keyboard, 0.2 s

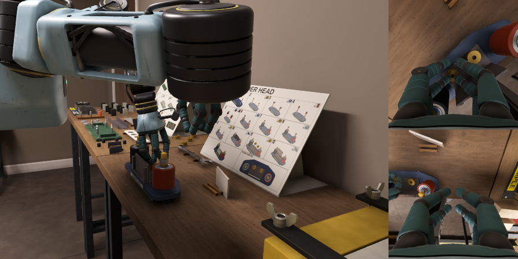R 11 128 624, 0 100 0, 51 0 -86, 6, tips 19 -11 131, 19 11 131, -19 11 131, -19 -11 131. L -95 264 815, 21 97 -6, -27 -1 -96, 7, tips 19 12 131, 19 -11 131, -19 -12 130, -19 10 130. Base. Camera 334, 1 21 98, 100 -3 0

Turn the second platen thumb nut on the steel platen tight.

L> a4 r1 s5 k1 e24 l1 middle 0 1 1 ring 0 1 1
